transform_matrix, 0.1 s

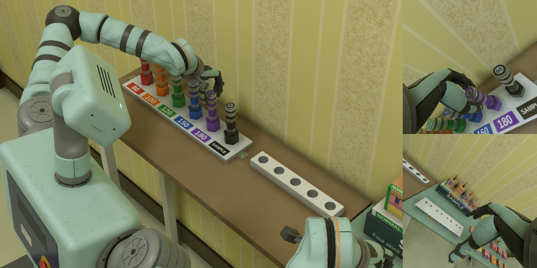R 317 -471 329, 0 0 -100, 100 0 0, 81, tips 13 -10 103, 18 89 104, 3 90 105. L 536 267 122, -1 -1 -100, -96 -28 1, 32, tips 13 -17 105, 20 -61 106, 5 -61 106. Base. Camera -212 -875 1237, 39 63 -67, 82 -57 -5
right matrix: -0.001 1.000 -0.002 0.317 1.000 0.001 0.001 -0.471 0.001 -0.002 -1.000 0.329; gripper: 0.081; thumb: 0.013 -0.010 0.103; index: 0.018 0.089 0.104; middle: 0.003 0.090 0.105
left matrix: 0.278 -0.961 -0.006 0.536 -0.961 -0.278 -0.015 0.267 0.012 0.010 -1.000 0.122; gripper: 0.032; thumb: 0.013 -0.017 0.105; index: 0.020 -0.061 0.106; middle: 0.005 -0.061 0.106
base: 0.000 0.000 0.000

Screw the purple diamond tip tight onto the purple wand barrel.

right matrix: -0.001 1.000 -0.001 0.317 1.000 0.001 0.001 -0.471 0.001 -0.001 -1.000 0.329
left matrix: 0.684 -0.730 -0.005 0.538 -0.730 -0.684 0.001 0.267 -0.004 0.003 -1.000 0.123; thumb: 0.013 -0.016 0.105; middle: 0.005 -0.061 0.105
